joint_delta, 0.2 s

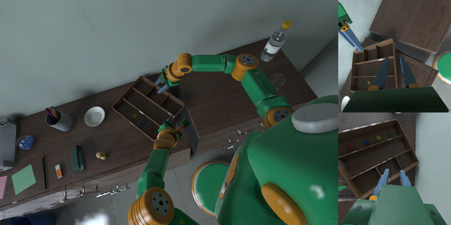R joints 75 54 -71 83 74 -63 -20, 525 -237 109, 53 17 -83, 66 -69 29, 31. L joints 118 -3 -138 96 -52 3 -40, 386 -126 94, 21 -63 -75, -90 17 -40, 31. Torso joints 777. Camera 232 66 784, 26 -29 -92, -88 -46 -10

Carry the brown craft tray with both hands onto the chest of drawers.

R499500500499501501498500 L422493497431479507474500
